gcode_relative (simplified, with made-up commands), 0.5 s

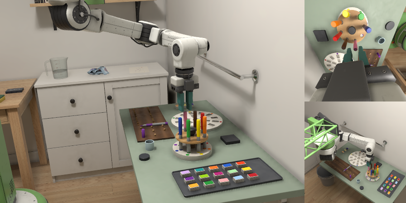R 718 -132 928, 0 0 -100, -98 -17 0, 23. Base. Camera 402 -1222 1334, 16 93 -32, 98 -19 -5

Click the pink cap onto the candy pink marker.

G91 G1 X0.0 Y0.0 Z0.0 A0.0 B0.0 C0.0 S0.0
